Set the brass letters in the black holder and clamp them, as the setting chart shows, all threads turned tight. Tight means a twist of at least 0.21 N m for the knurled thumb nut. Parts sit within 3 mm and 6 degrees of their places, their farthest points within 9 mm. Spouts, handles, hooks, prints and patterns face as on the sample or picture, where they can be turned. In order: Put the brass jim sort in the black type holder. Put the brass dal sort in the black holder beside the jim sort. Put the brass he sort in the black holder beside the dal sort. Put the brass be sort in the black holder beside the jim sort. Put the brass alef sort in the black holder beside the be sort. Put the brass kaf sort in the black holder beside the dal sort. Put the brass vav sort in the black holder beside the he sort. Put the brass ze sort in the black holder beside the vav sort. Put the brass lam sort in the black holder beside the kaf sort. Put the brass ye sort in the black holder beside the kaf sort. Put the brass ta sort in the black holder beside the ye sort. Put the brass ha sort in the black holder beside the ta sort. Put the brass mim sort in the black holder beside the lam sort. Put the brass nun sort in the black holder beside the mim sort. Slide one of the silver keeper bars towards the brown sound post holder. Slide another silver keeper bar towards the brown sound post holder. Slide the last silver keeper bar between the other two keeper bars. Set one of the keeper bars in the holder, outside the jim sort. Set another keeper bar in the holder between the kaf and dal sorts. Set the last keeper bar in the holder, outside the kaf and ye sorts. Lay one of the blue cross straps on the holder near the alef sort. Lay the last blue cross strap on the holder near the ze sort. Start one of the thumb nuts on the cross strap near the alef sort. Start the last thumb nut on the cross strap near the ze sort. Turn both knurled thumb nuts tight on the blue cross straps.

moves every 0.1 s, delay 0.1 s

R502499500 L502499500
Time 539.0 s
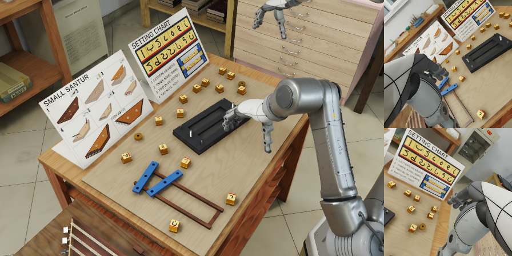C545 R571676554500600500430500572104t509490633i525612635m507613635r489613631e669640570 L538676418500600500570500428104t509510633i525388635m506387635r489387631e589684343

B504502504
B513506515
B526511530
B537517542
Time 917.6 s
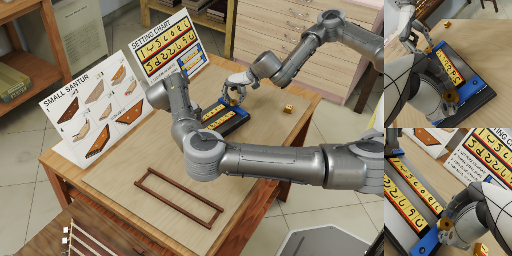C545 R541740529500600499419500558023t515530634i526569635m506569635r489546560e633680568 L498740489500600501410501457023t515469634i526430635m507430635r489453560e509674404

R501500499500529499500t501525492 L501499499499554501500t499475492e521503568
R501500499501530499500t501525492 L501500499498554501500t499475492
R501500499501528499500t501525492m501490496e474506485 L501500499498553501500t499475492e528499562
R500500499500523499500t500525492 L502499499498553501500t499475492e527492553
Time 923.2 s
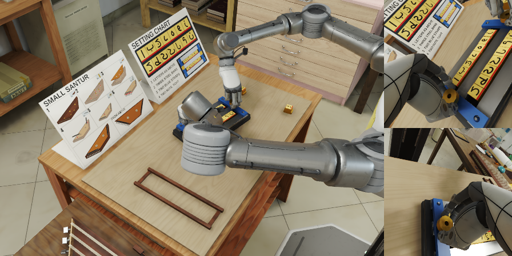C545 R540740529501600501505501400024t515530634i526570635m507570635r489546560e619667561 L498740489500600499516499401023t515470634i526431635m507430635r489454561e509648386

R502498500499525501500t502525492 L500499499501522500500t501476492e505482520
R502498500499523501500t502525492 L500499500500520500500t501476492e499508506
R502499499500523500500t501525492 L502499500500521501500t501476492e493532494
R502499499500529500500t501524492 L501499499499527500500t501475492
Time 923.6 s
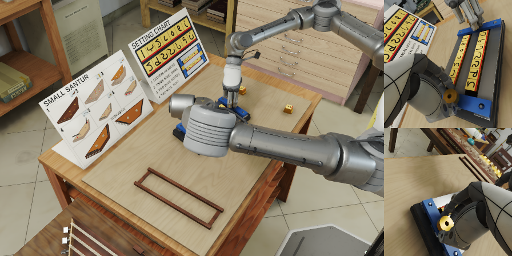C545 R540740529500600500469500405024t515530634i526571636m507570635r489546560e627664566 L498740489500600501484500401023t515470634i526431635m507431635r489453560e509648388

R502499500500538500500t501525492e519475507 L501499499499535500500t501475492
R502499500500539501500t501525492 L502499499500536500500t501476492
R502498499500532501500t501524492 L502499499500529499500t501475492
R502498499500525501500t501524492i497485495 L501499499500523499500t501475492
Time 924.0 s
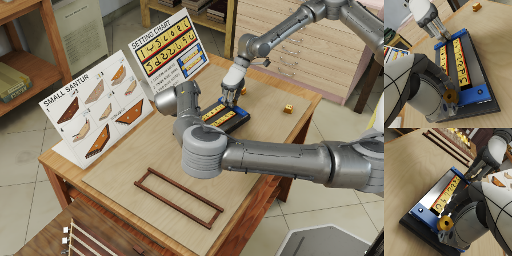C545 R540740529501600500426501433023t515531634i526571636m507570635r489546560e634651567 L498740489500600500440500420023t515470634i526431635m507431635r489453560e507664392

R502499500500523501500t501524492 L501499499500521500500t501475492
R502499498500522500500t501524492e503495500 L501499499500522501500t500478493i498511496m500510496
R503499497500527500500t501524492e518535515 L501499499499526500500t499483495i499509497m500507497
R502499498500534501500t501525492 L501499500499531500500t499483495m500508497
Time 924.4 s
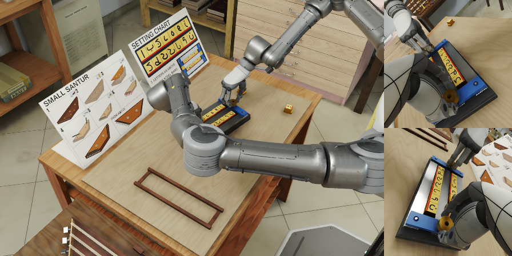C545 R541740529502600500405502470024t515531634i525571635m507570635r489546560e637650568 L498740489501600500413501450024t515470634i526430635m507430635r489453560e508669401

R502499499500539502500t501524492e508530508 L502499500500535501500t499483495e511509546
R502499498500545501500t501524492e498536503 L501499499500541501500t499480494i498511497m499509497
R501499498500550500500t501524492 L501500499499546501500t500478493m499510496e522504562
R500499499500552501500t501524492 L501500499499547501500t500476492i497513496m500512496
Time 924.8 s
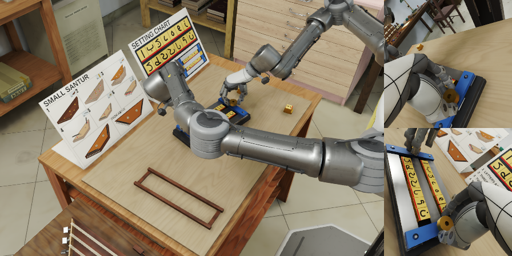C545 R541740529501600499407501537024t515530634i526571635m507570635r489546560e637665570 L498740489501600500401501511023t515470634i526430635m506431635r489453560e514671420

R500499498501552500500t501524492 L501499499499548501500t500476492m500511496
R500499498501552500500t501525492e456512478 L501499499499547501500t500475492e524504543
R500499498501550499500t500518495i499490497m500493497e455503476 L501500499499544501500t500482495i499509497m500508497
R500498498501541499500t500506499i500497500m500498500 L501499499499537502500t500495499i500503499m500502499e513497521
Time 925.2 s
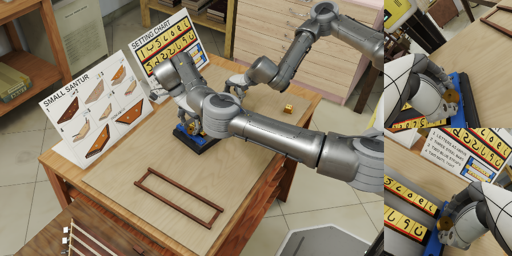C545 R541740529499600499456501590024t515530634i526570635m507570635r489546560e622669563 L498740489501600500429501570024t515470634i526431635m507431635r489453560e522672435

R500498498501530499500t500500499i500501500m500501500 L501499499500528502500t500501500i500499500m500499500e508491514
R500498499501517499500t500500499 L501499499500515501500
R500499499501503499500i500501500m500501500 L501499499500502501500t500501500i500499500m500499500
R500499499501488500500t500501500i500501500m500501500 L501500499500489501500
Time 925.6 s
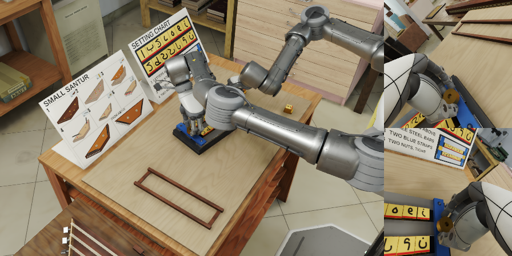C545 R541740529500600500475500597028t515527634i526572635m507571635r489546560e615670559 L498740489500600500443500582027t515472634i526428635m507429635r489453560e523669438

R501499499500475500500t500498500i500504500m500503500e515493512 L501499499500477501500t500503500i500497500m500497500
R501499499500462500500t500497500m500504500 L501499499500465500500i499496500m500496500
R501499500500452500500m500503500 L501499498500457500500e492501488
R502499500500448500500t500499500r500498504 L501499498500454500500r500501503
